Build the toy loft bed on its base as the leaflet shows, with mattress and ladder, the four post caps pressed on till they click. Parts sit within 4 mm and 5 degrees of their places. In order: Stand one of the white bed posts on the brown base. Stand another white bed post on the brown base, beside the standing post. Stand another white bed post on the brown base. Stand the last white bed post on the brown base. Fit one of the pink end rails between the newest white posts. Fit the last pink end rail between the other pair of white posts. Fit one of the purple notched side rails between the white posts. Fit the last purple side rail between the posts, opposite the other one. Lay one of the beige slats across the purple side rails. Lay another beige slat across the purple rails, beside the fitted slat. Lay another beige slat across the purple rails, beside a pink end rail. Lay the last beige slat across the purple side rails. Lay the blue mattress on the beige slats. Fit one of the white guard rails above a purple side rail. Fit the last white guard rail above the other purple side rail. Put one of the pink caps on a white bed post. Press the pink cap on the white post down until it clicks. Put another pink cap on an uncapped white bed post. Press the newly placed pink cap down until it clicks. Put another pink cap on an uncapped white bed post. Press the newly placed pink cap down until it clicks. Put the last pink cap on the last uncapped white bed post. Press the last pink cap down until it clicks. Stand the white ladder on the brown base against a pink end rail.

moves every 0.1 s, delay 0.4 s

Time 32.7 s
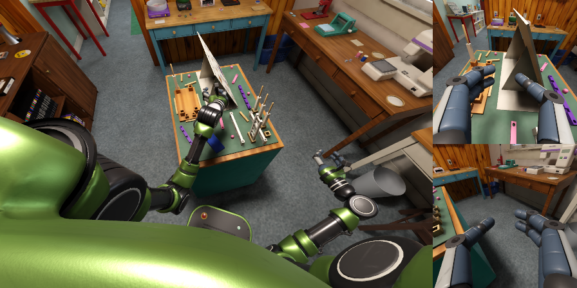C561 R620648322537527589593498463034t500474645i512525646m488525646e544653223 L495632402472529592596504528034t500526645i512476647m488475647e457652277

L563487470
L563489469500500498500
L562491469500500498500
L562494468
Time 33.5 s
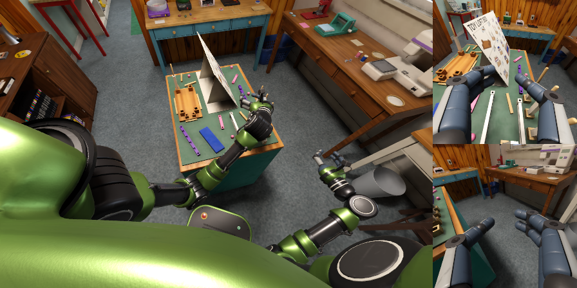C561 R620648322537527589593498463034t500474645i512525646m488525646e544653223 L538623382471531591595500530034t500526645i512476647m488475647e476648282

L532539474501503500500
L520551480501503501500
L512555487501504501500
L505548497501503501500
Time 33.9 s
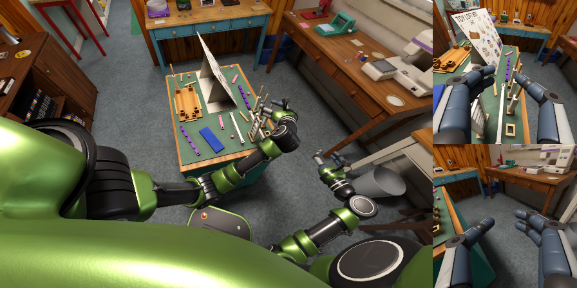C560 R620648322537527589593498463034t500474645i512525646m488525646e544653223 L559624371471531591595499530034t500526645i512476647m488475647e487644281

L500535506
L498520507
L498509505500501500500
hold
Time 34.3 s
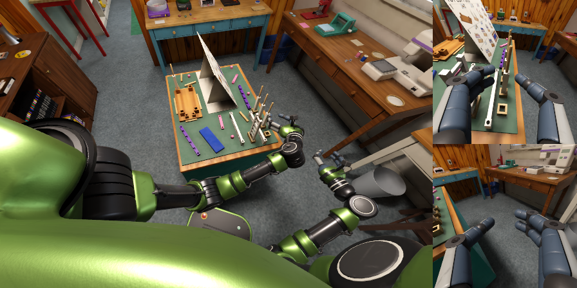C560 R620648322537527589593498463034t500474645i512525646m488525646e544653223 L568639364474530592596499528034t500526645i512476647m488475647e488644277

hold
hold
hold
hold
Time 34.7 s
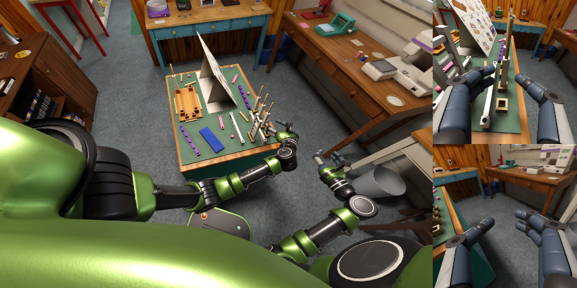C561 R620648322536527589593498463034t500474645i512525646m488525646e544653223 L568649366475529592597500526034t500526645i512476647m488475647e486645277

hold
hold
L498499499
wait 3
L496502510500499500500t500496500i500504500m500505500
L494505520t500498499i500503499m500503499
L492507528499499500500t500494499i500506499m500505499
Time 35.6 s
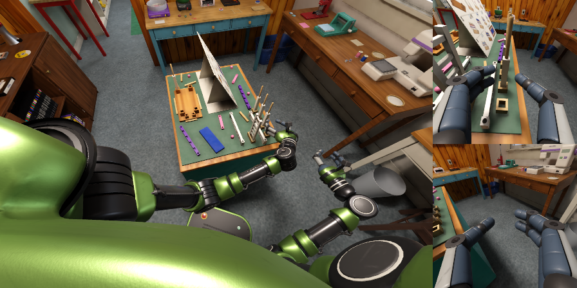C560 R620648322536527589593498463034t500474645i512525646m488525646e544653223 L568649366476529593597500525034t500526645i512476647m488475647e486645277

L491508529t500499500i500502500m500501500
L492507527t500497499i500503499m500503499
L492507523t500500501i500499500m500500501
L495504515t500498500i500502500m500502500
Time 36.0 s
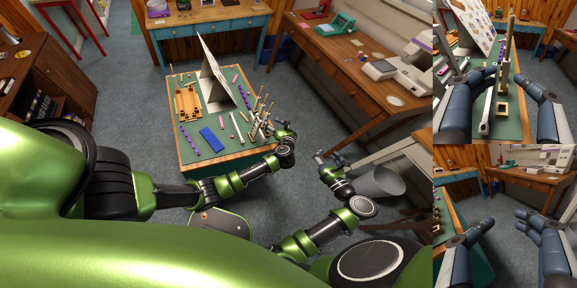C560 R620648322536527589593498463034t500474645i512525646m488525646e544653223 L567650370475529592597500526028t500524645i512478647m488478646e486645278

Lt500495499i500504499m500504499
Lt500501500i500499500m500499500
Lt500498501i500503501m500503501
Lt500498501i500503501m500503501
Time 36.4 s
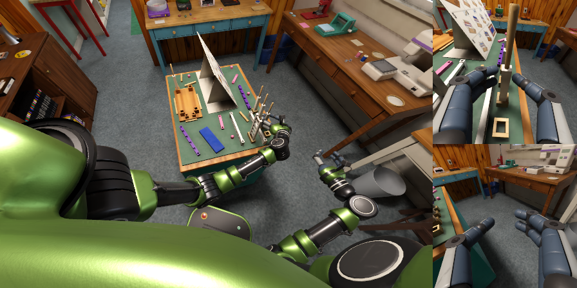C561 R620648322536527589593498463034t500474645i512525646m488525646e544653223 L565653379474530592596500527024t500521645i512481646m488480646e486644282

Lm500504500
Lt500496500i500506500m500506500
Lt500496500i500506500m500505500
Lt500501500i500501500m500505500
